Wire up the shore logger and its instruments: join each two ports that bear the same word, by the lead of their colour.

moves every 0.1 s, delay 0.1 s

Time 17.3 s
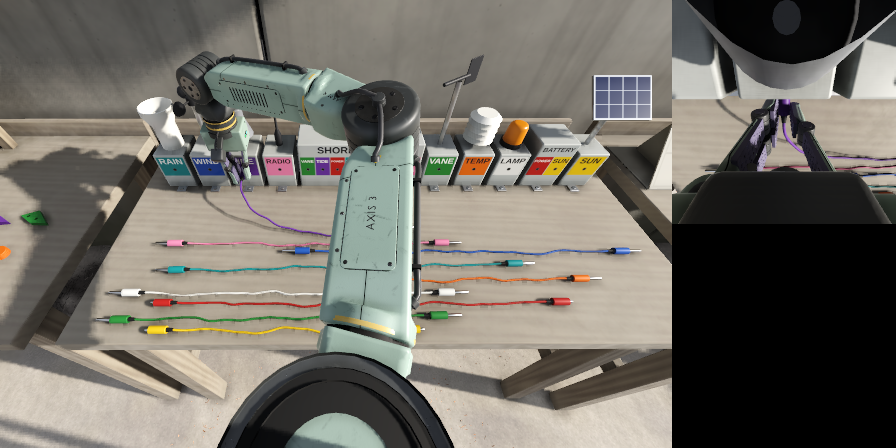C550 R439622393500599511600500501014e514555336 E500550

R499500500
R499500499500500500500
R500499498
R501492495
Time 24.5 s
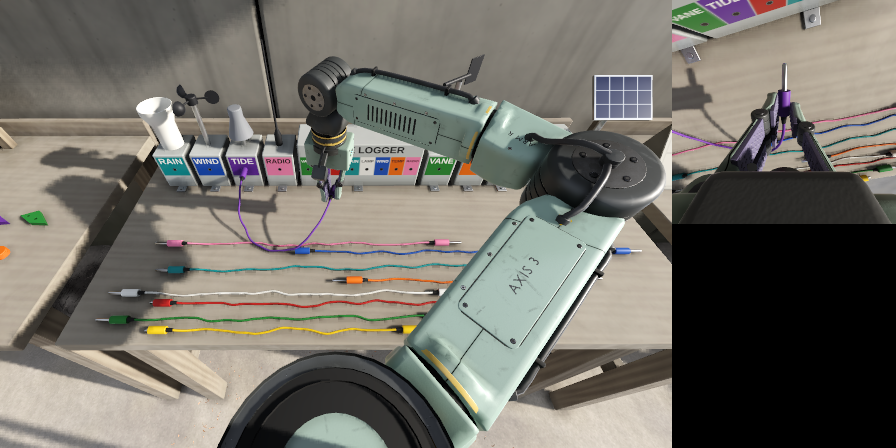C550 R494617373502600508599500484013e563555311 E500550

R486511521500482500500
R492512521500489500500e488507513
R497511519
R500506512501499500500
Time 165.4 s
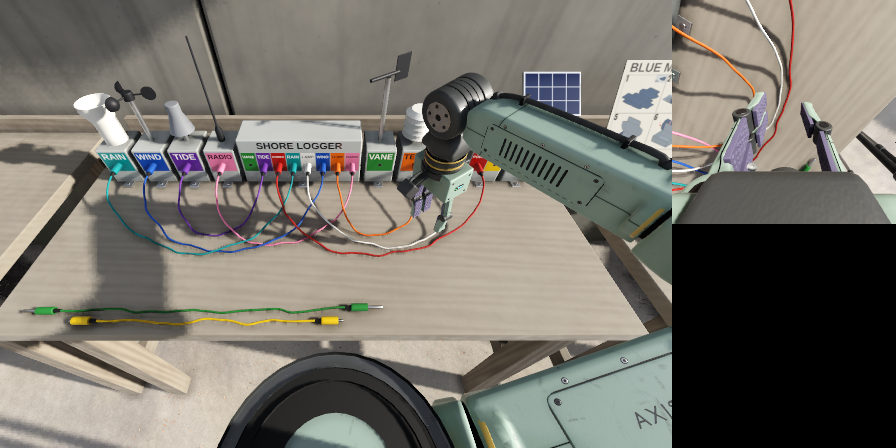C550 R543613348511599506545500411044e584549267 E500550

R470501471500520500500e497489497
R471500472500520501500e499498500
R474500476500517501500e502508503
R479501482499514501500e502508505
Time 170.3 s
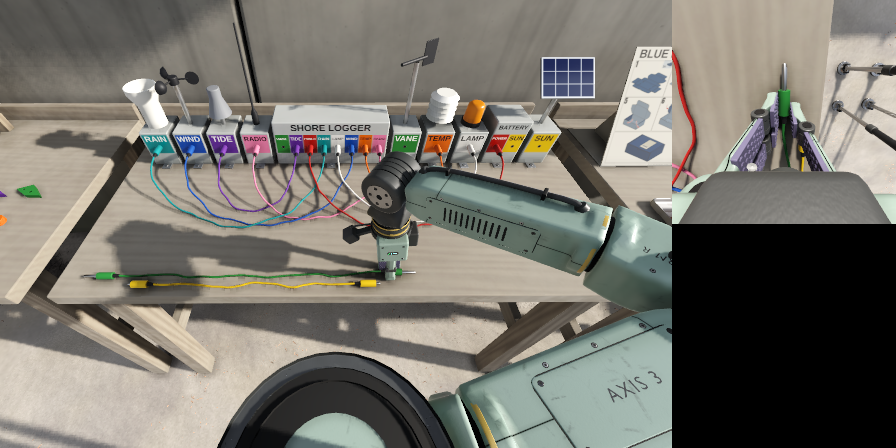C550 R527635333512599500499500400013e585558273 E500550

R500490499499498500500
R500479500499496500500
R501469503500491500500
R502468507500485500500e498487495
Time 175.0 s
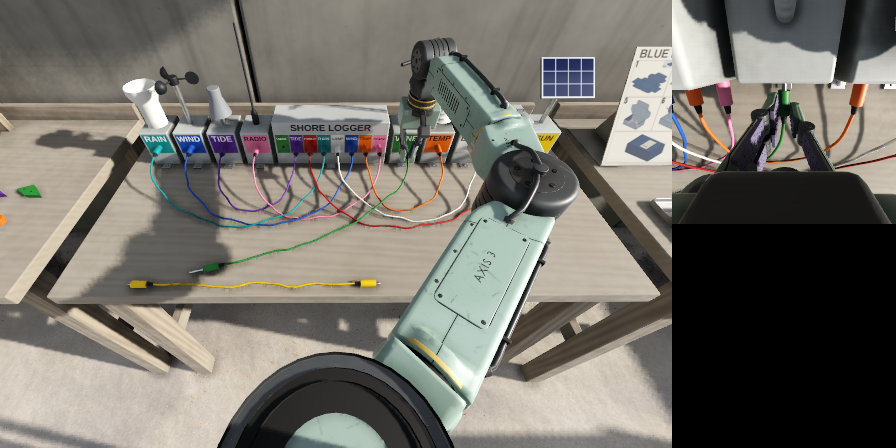C550 R546622416500599512600500501013e557567319 E500550

R500500511
R500500511503500500500
R500500510
R500500508504500500500
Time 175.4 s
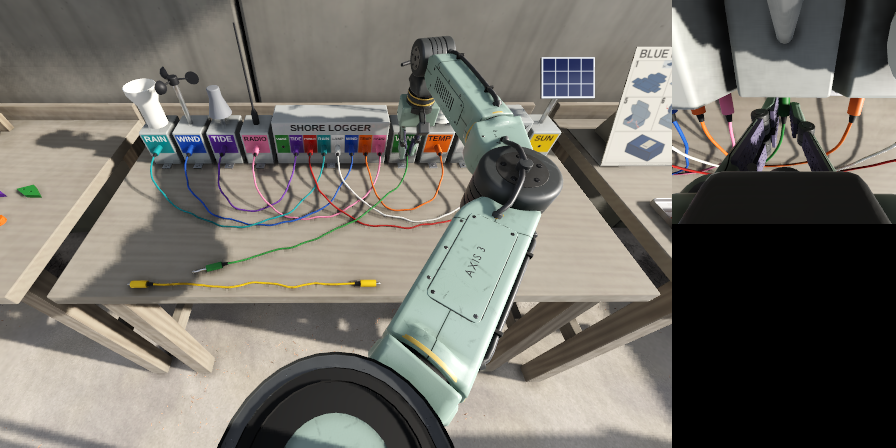C550 R546622419499599513600500502013e554568321 E500550

R500500508
hold
hold
R500500504502501499500
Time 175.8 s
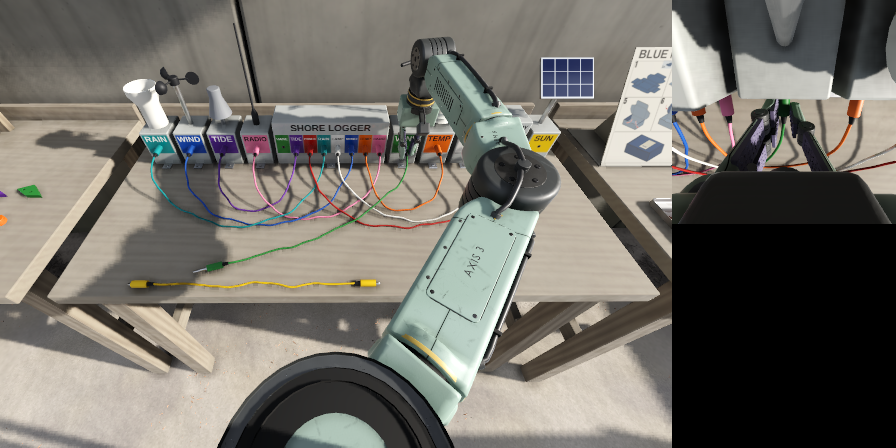C550 R546622419499599513600501502013e554568321 E500550

R501500501500501500512
hold
R500500500500500500500
hold
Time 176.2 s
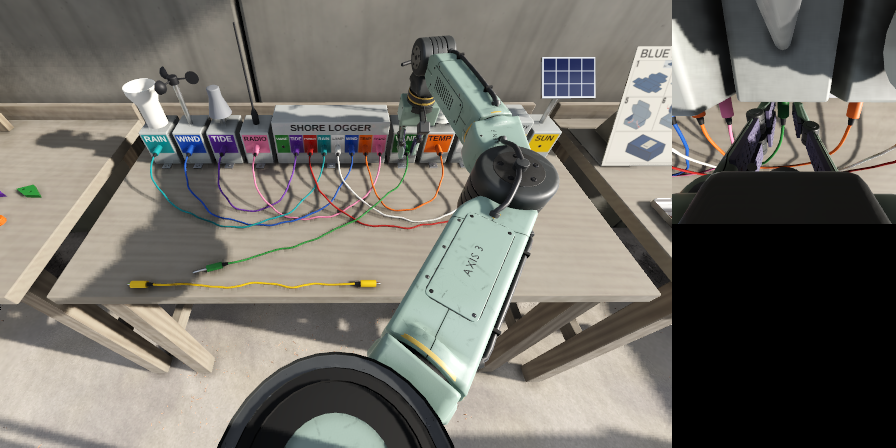C550 R546622419499599513600501501026e553568321 E500550

R500498498
R500492494
R498483489500499500518
R488478481500496500500
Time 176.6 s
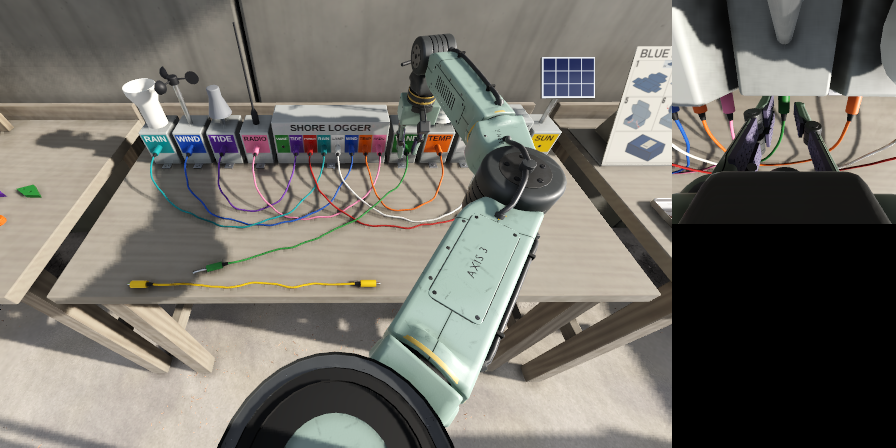C550 R545619417500599513600500502026e556566319 E500550

R477479473499491500500e518485481
R466487469499485500500
R461495469499481500500
R458502470499480500500
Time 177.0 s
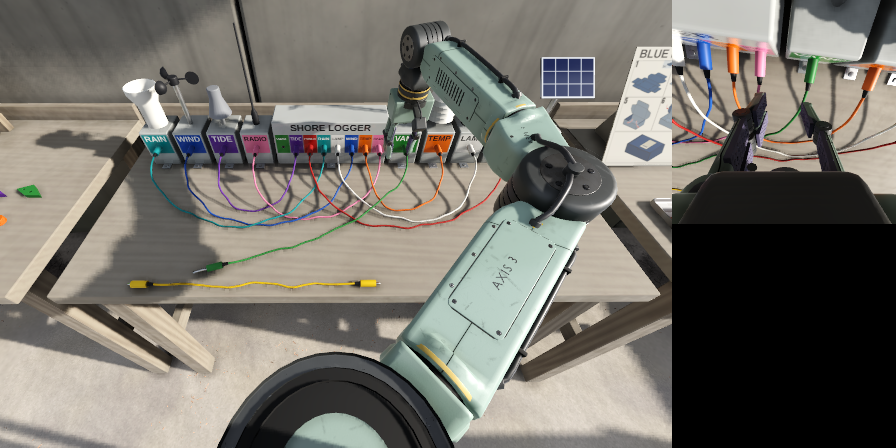C550 R533613405498599513598499520044e563563312 E500550

R458504471499480500500e508501492
R457504471499480500500e505502495
R456504470499479501500e503501497
R456505470498480501500e501502499
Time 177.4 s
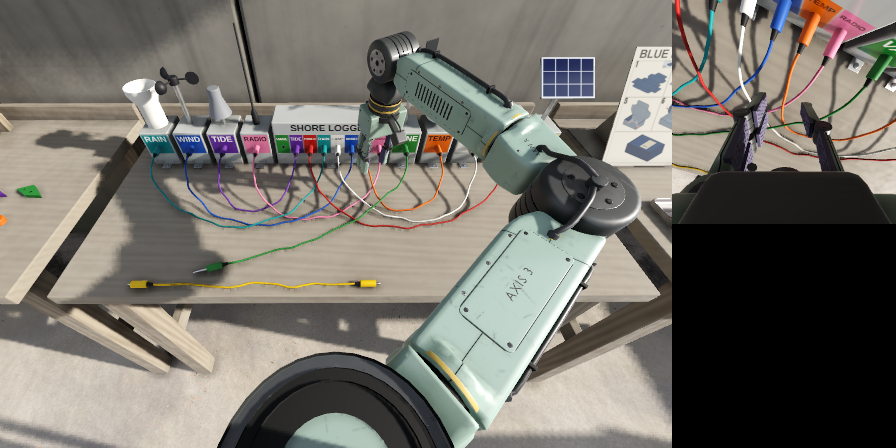C550 R516614393495599511588499547044e566563309 E500550

R456504470499479500500
R455504470499479500500
R457504471499480500500
R457504471499480500500e493501508
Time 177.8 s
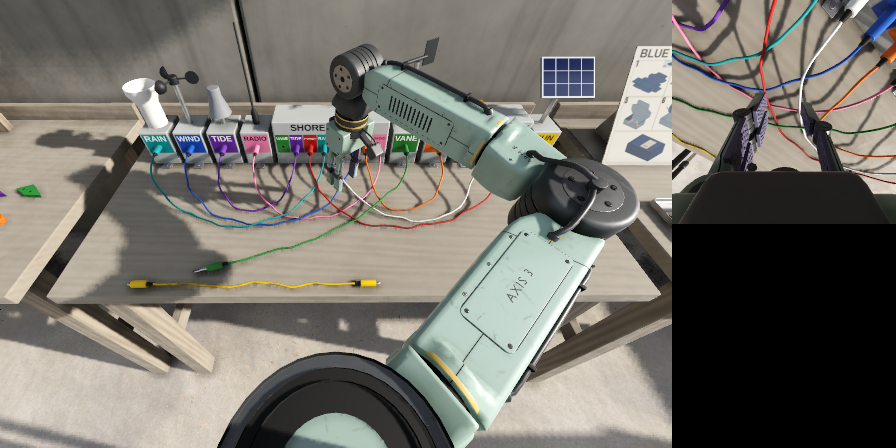C550 R499616381493599509571499570044e565564310 E500550

R457503471499480500500e491498509
R456503471499480500500
R457504471499480500500
R457504471499479500500
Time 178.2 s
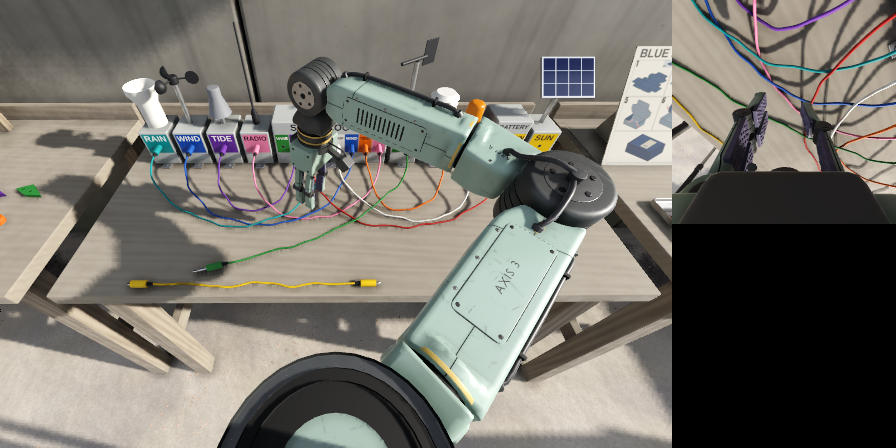C550 R481617368491599506549499587044e561564315 E500550

R458504471499480500500e484502515
R456503470500480500500e480500517
R457503471500480500500e479500517
R457504470499480500500e476500518
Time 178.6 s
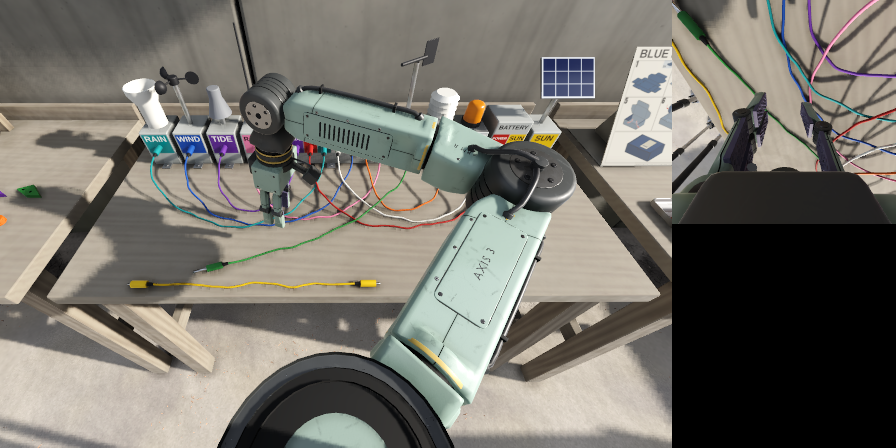C550 R463619356491600503522499598044e553565321 E500550

R457504471499480500500
R457503471500480500500
R458504471500480500500
R460507472500481500500e467502517
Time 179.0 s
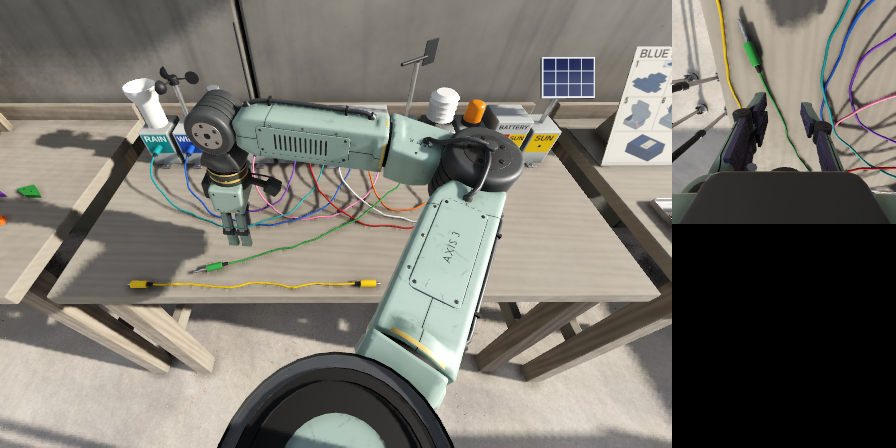C550 R446620344491600500494499600044e541566329 E500550

R464511475500483500500e469504515
R475514483500489500500e479505510
R487516491499495500500
R496511498
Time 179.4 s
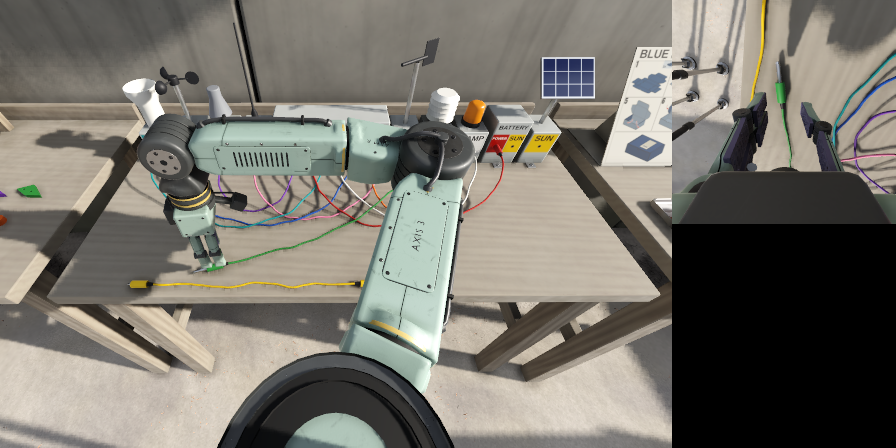C550 R436625337492600498477500597044e531568334 E500550

R499504500500500501500
hold
hold
R501506500500495500479
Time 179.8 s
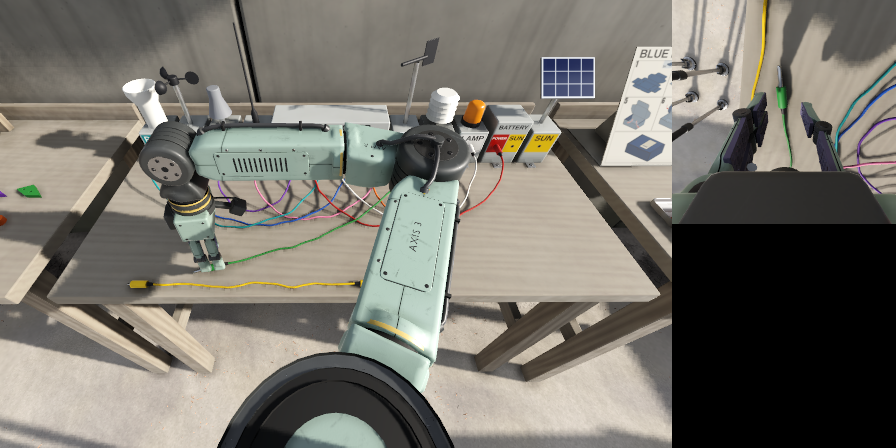C550 R435626336491600498477500597044e531568334 E500550

R502512499500491500500
R502516499500490500500
R501516499500491500500
R500513500500494500500
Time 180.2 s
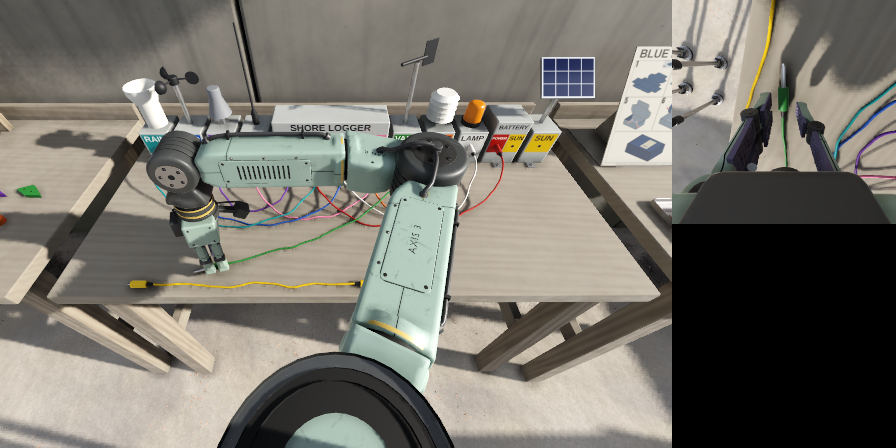C550 R436632336492600497465500594023e531572334 E500550

R500510500
R501506500
R500504500
R500502500
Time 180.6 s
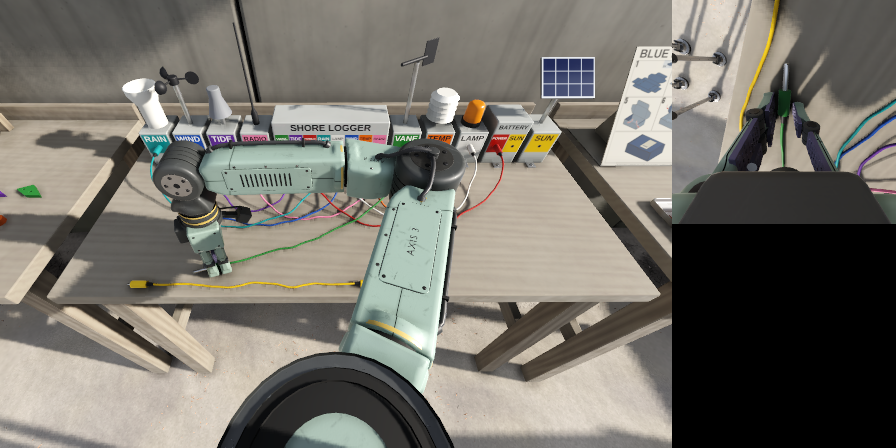C550 R436635336492600497463500593023e531574334 E500550

hold
R500502500500500500477
hold
hold
hold
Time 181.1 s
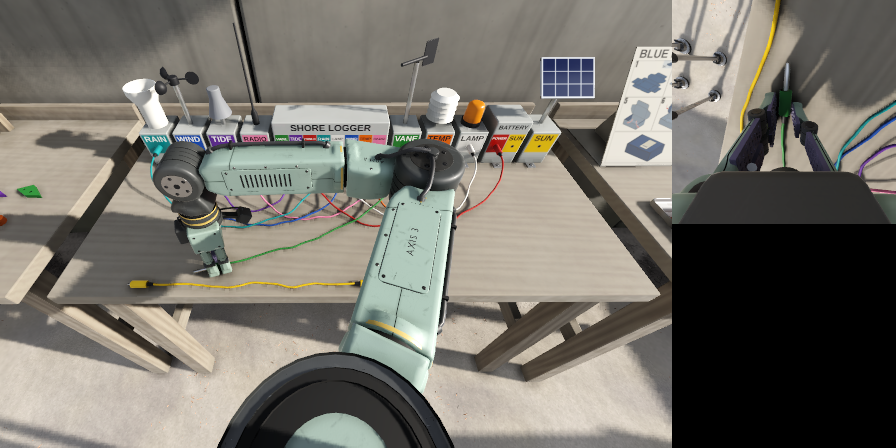C550 R436635336492600497463500593014e531574334 E500550

hold
hold
hold
hold
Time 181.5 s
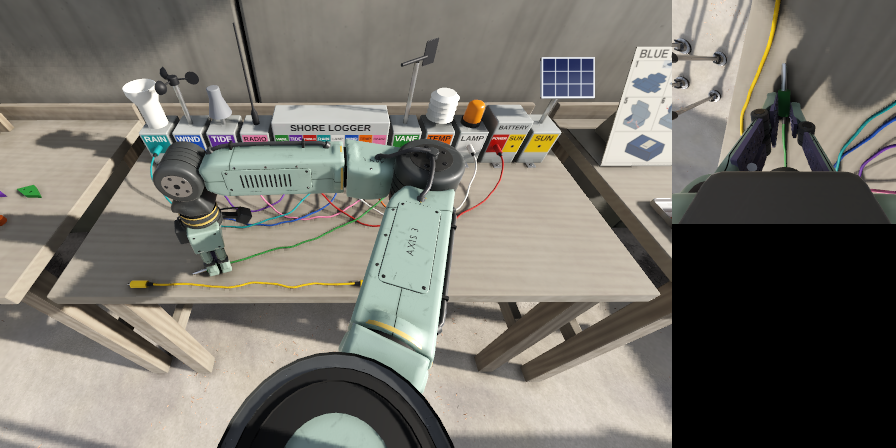C550 R436635336492600497463500593014e531574334 E500550

hold
hold
R499491501500501500500e500493500
R499481501500504500500e500487500
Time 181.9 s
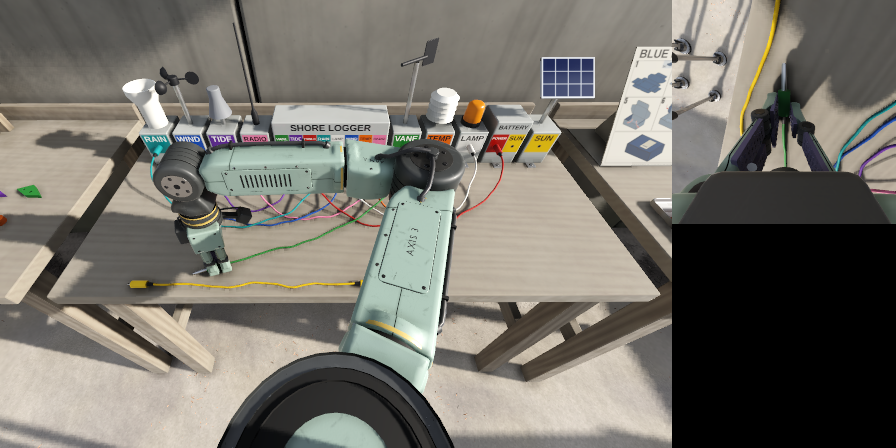C550 R436635336492600497463500593013e531573334 E500550

R500473502500509500500e500483499
R502473503500514500500e502484498
R504474507500518500500e504485497
R505476512500519500500e504487497
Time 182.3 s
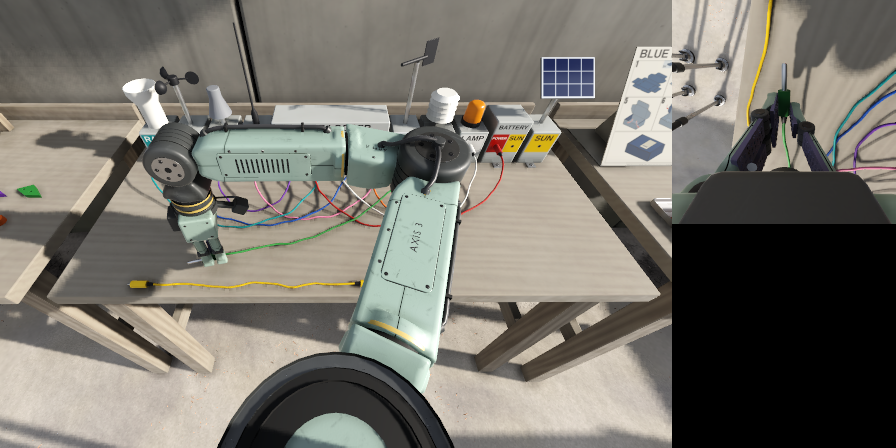C550 R436625337491600498477500597013e532567333 E500550

R507480517500519500500e506487496
R508484521500520500500
R510490523500520500500
R511494525500520500500
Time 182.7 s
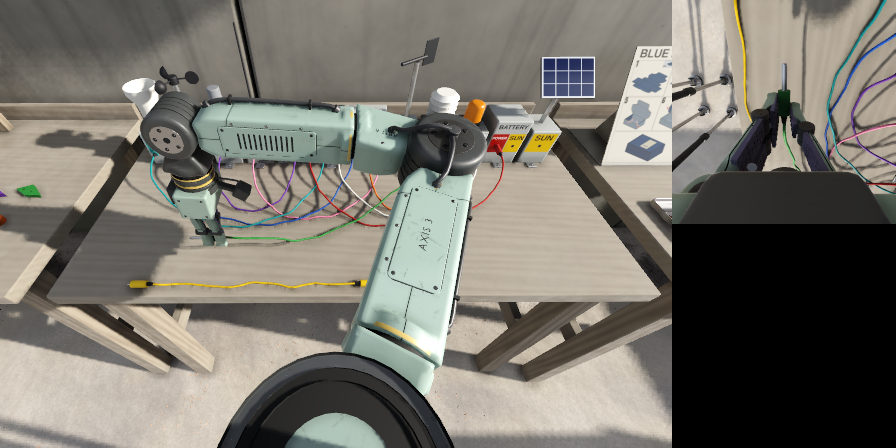C550 R439617344491600500505500600013e534562331 E500550

R511498526500519500500
R511499526500519500500
R511500526500519500500e505495497
R512500526501520500500
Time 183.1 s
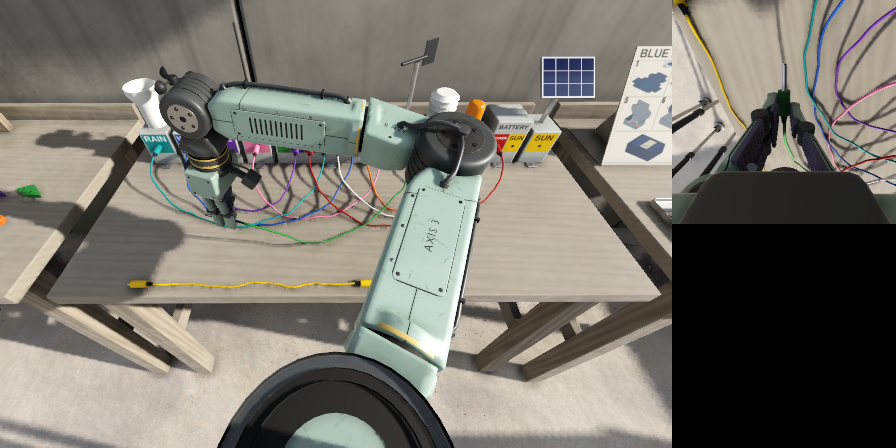C550 R444616355491600502532501595013e536562330 E500550

R511500525501520500500
R511500526500520500500
R511500526500519500500
R511500526500519500500
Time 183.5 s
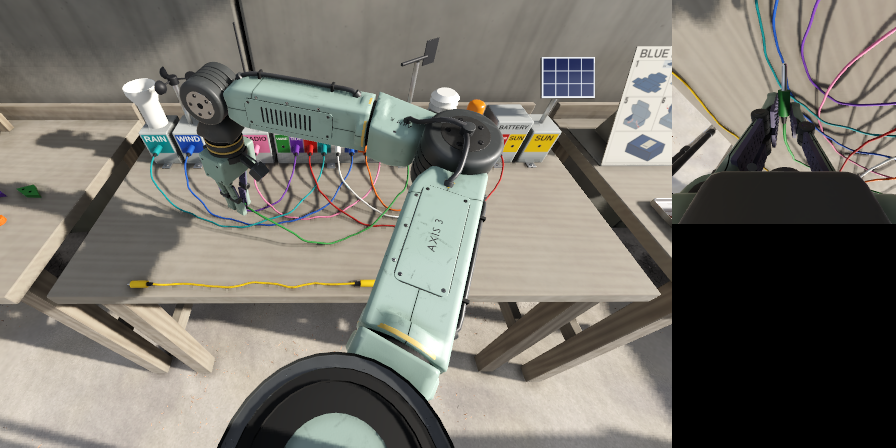C550 R448616366492600504557501582013e537561330 E500550

R511500525500519500500e498495500
R511500526500520499500
R511500526501520499500
R511499525501519500500
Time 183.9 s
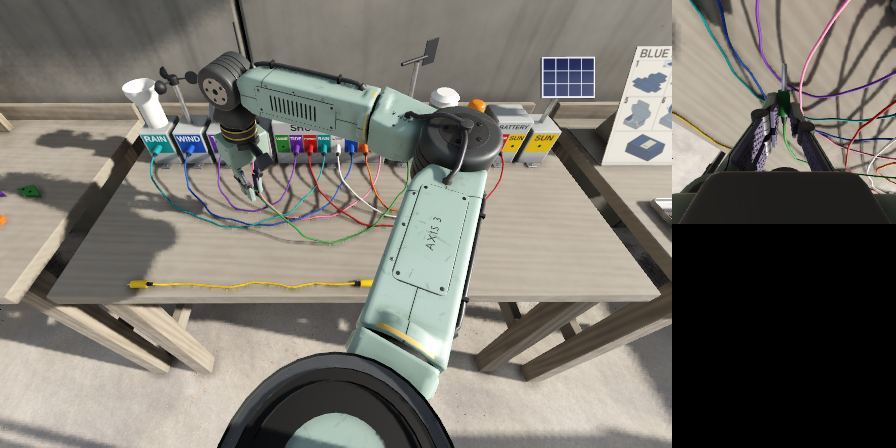C550 R453616376495600506577500564013e536560330 E500550

R512500526501519500500
R511500526500519500500
R510501526500519500500e492497503
R509502526500519500500
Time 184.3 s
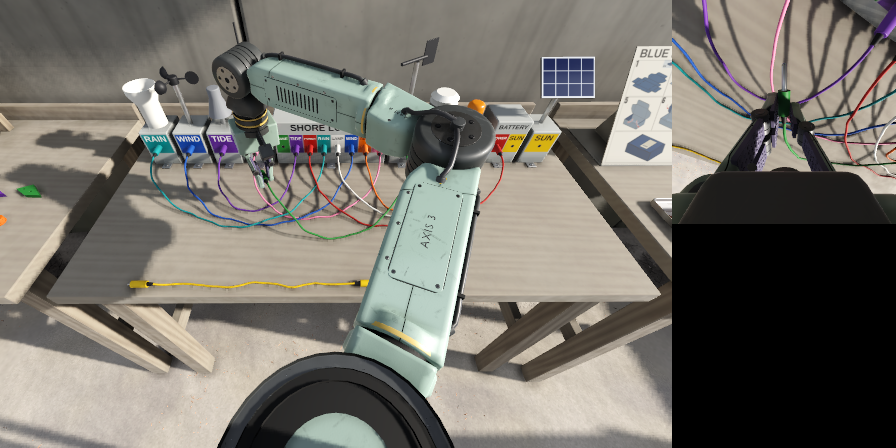C550 R457616387496600507592500540013e533560331 E500550

R509503525501520500500
R508506526501520500500
R506508527501518500500
R504510527500516500500
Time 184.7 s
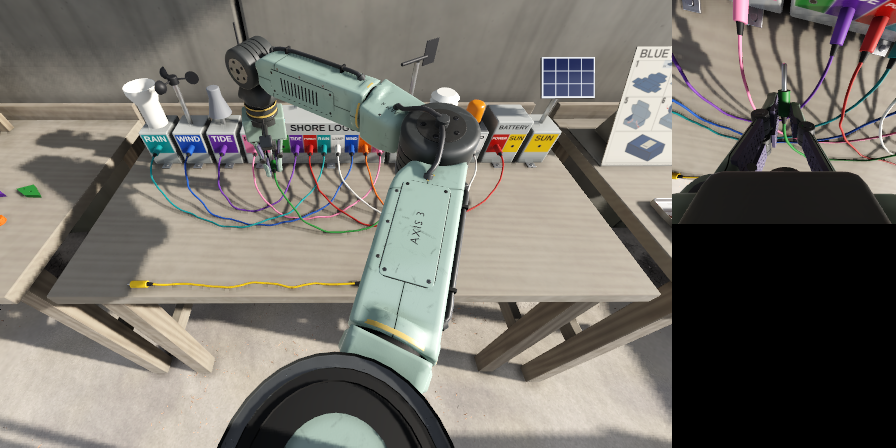C550 R460618397499600508599500514013e529561333 E500550

R502511524500510500500e484505506
R501510519e486503505
R500506511
R500502503501500500500
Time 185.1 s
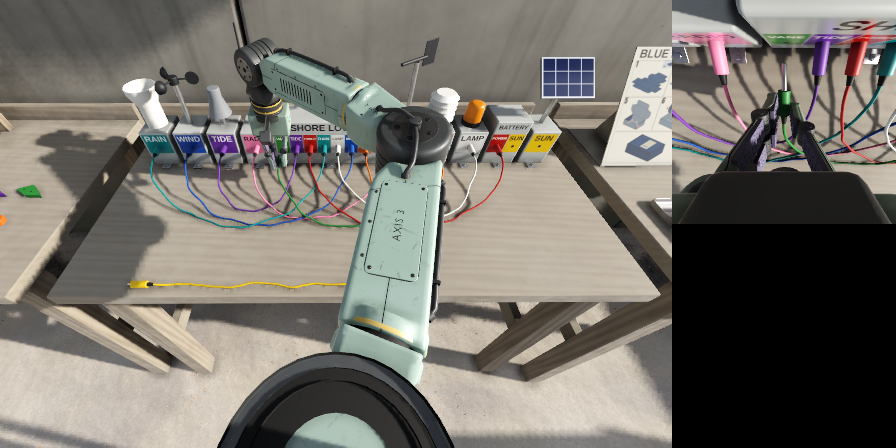C550 R461622406500600508600500502013e523563335 E500550

hold
hold
R500500503
R501500506
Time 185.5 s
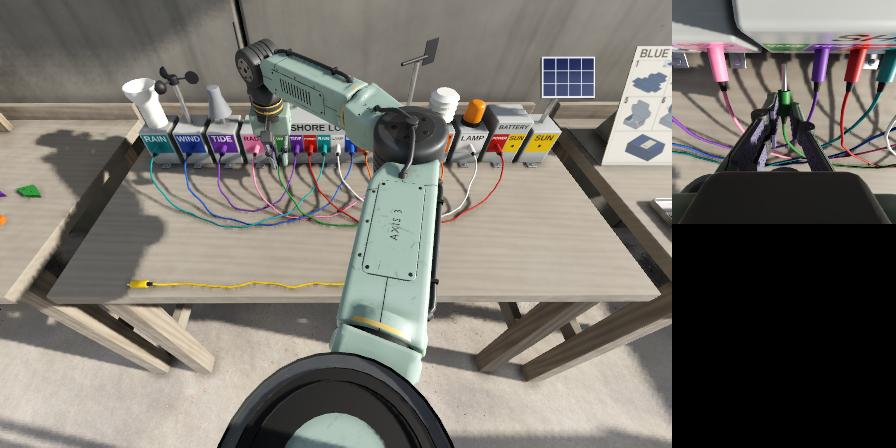C550 R461622407500600509600500502013e523563335 E500550

R501500509
R501500511
R500500512
R499500511
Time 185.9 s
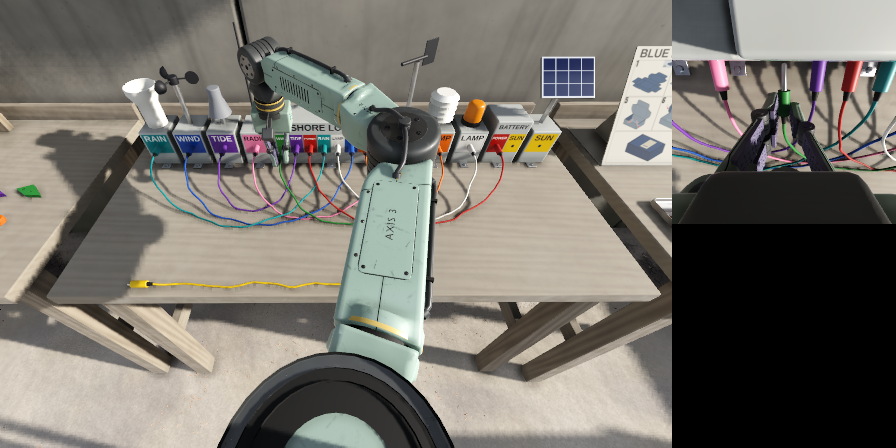C550 R462622411499600508600500502013e519564336 E500550

R500499511
R500499511
R500500513
R500500514
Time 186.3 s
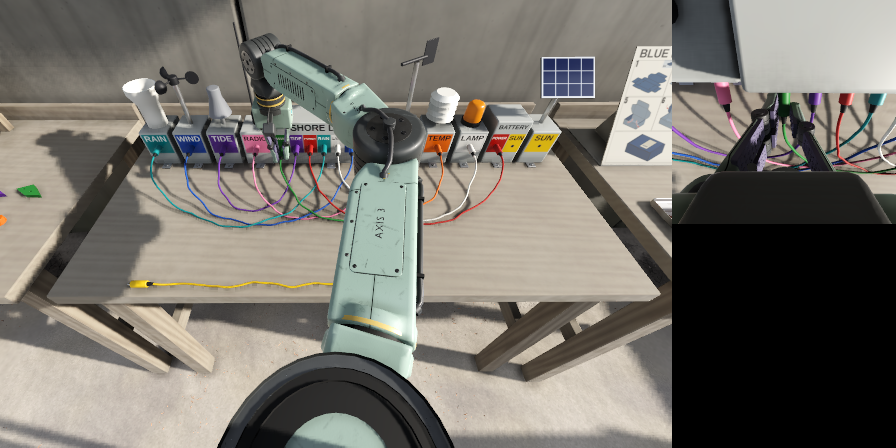C550 R461622415500600507600500502013e515565338 E500550

R500500513503500500500
R500501514505500500500
R500501513506500500500
R500500511505500500500
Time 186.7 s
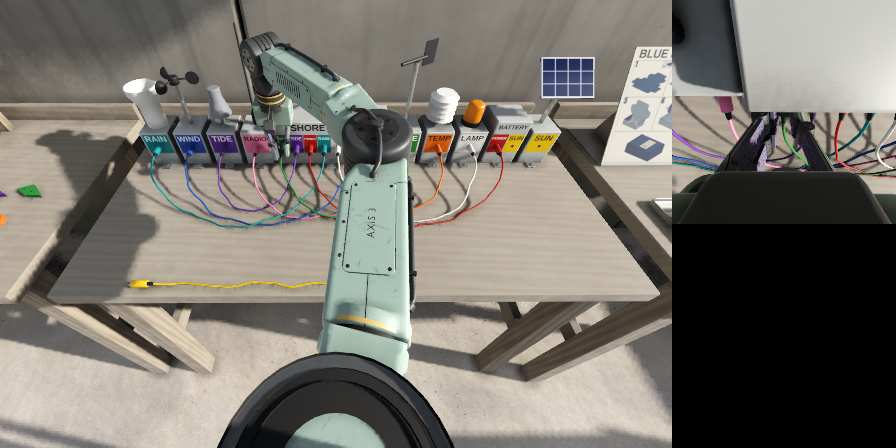C550 R461622417500600508600500502013e513565338 E500550

hold
hold
hold
R500500504502500501500
R500500501500500501512
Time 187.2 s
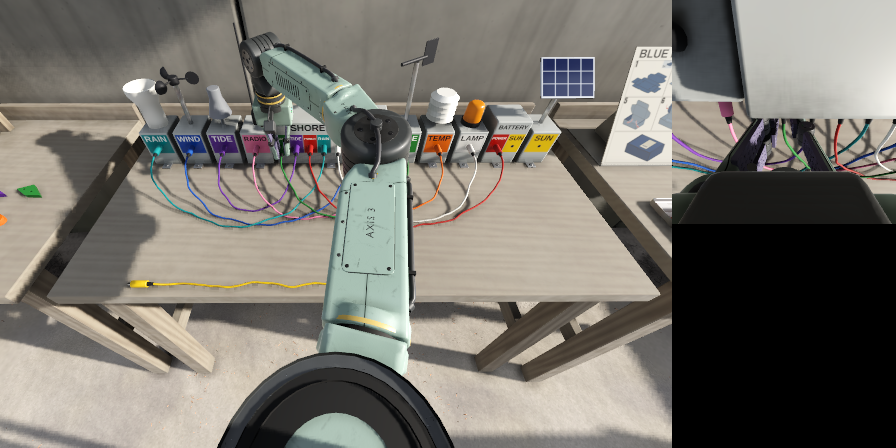C550 R461622418500600509600499502013e513565338 E500550

hold
R500500501
hold
hold
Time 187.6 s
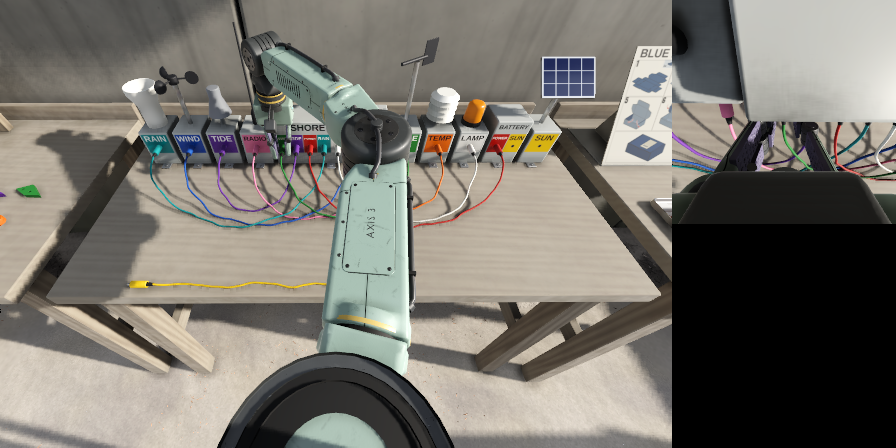C550 R461622418500600509600500502026e513565338 E500550

hold
R500498499
R500491495
R501483488500501500500e511487497
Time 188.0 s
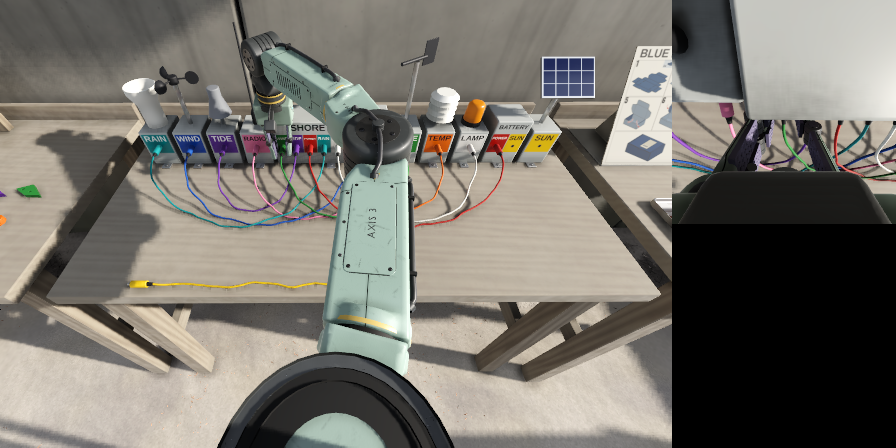C550 R461621417500600509600500502026e514565338 E500550

R507479478500505500500e525482492
R513480468500511500518
R519488462500516500500
R521496460500518500500
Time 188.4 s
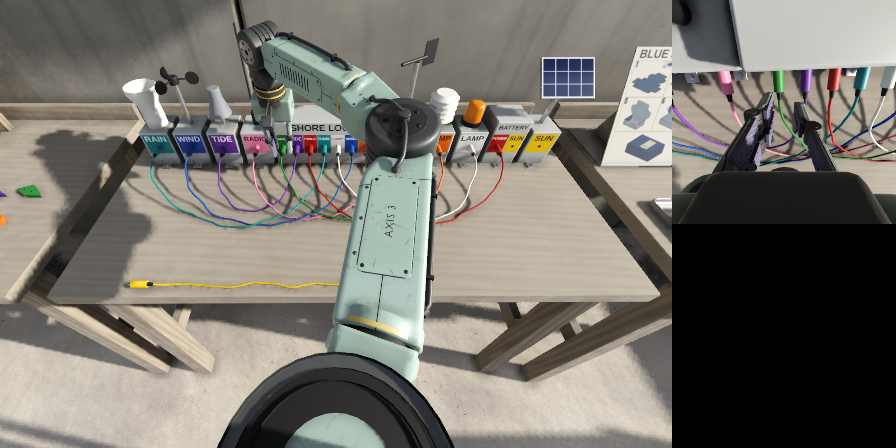C550 R465614407501600510600500492029e527558333 E500550

R523501460500520500500e541491481
R524503460501521499500e537489480
R523503461501521499500e533490480
R523505459500521500500e532492479
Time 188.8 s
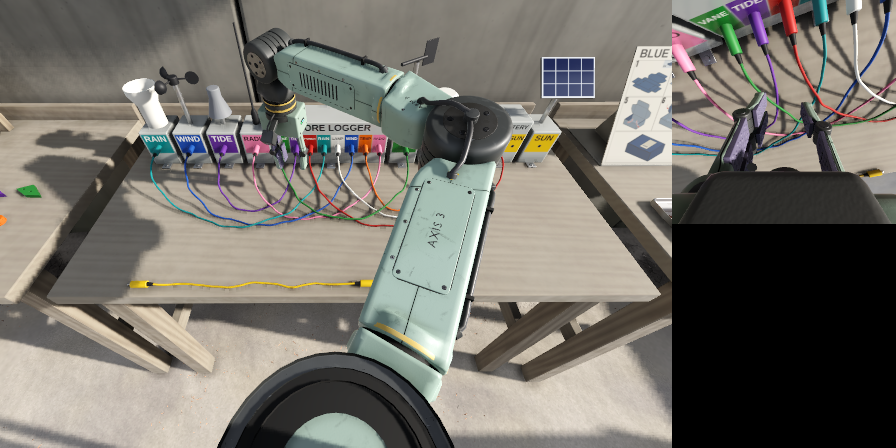C550 R474614391504599511594500465044e543554325 E500550

R524504460500521500500e530492478
R524504460500520499500e527492478
R524504460500521499500e526492477
R524504460500521499500e525492476
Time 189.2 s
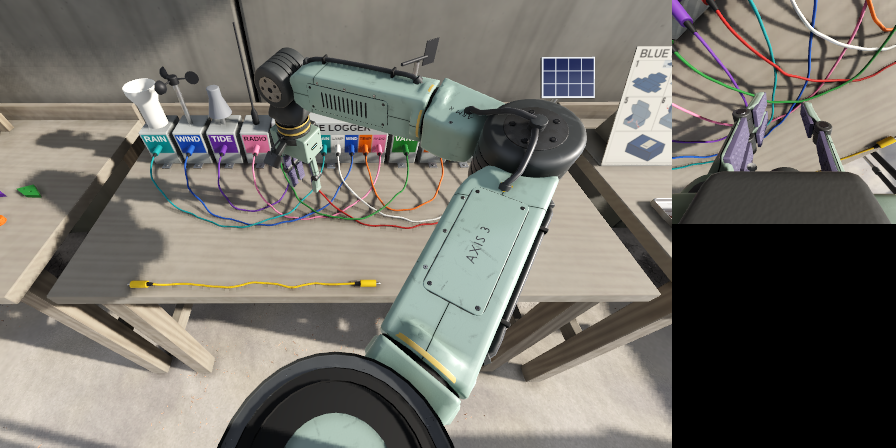C550 R484616375508599511580500440044e555551316 E500550

R524504460500521499500e524492475
R523504460500521499500e522492474
R523504460500521499500e521492473
R523504461500520499500e519492473
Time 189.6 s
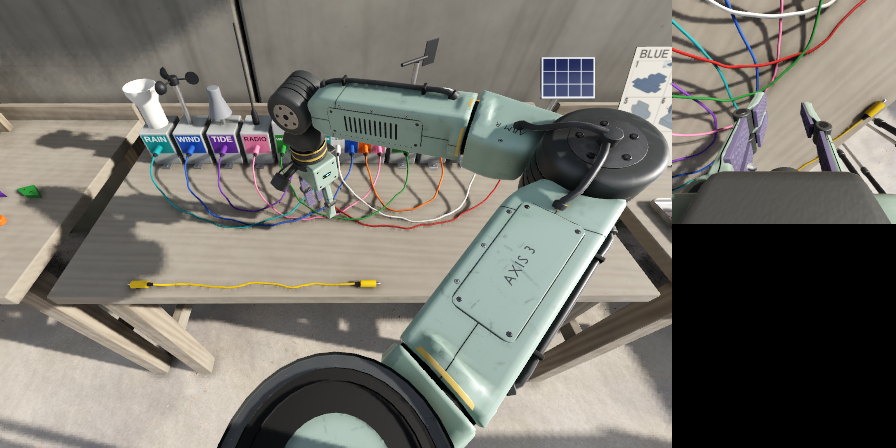C550 R493617359512599510559501419044e564547305 E500550

R523504461499520499500e521498473
R523504460499521499500e523510474
R523504461500520499500e522512473
R523505461500520499500e519504470
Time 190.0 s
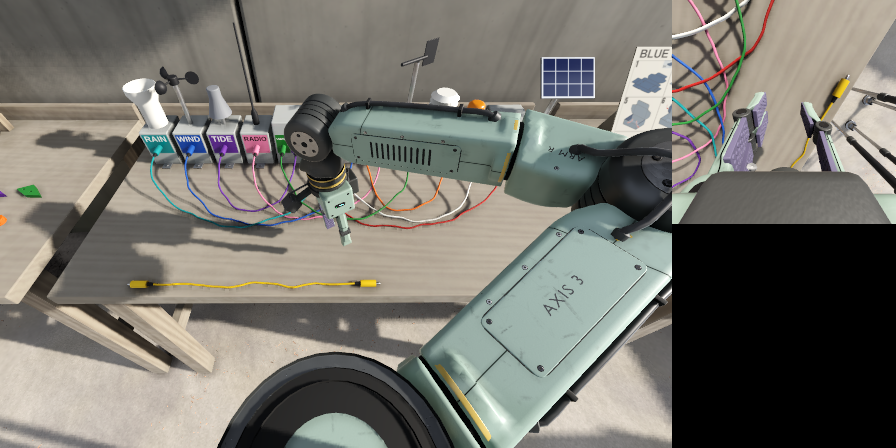C550 R503619343515599506534500406044e573549294 E500550

R523507462499520499500
R520510466499518499500
R514515476499512499500
R507516487499506499500
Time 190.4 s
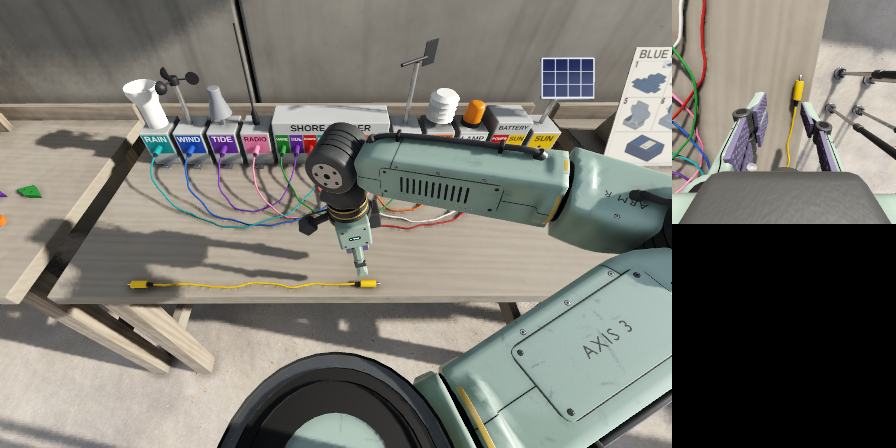C550 R512622328518598502508501400044e579550283 E500550

R503511495
hold
hold
R499500500
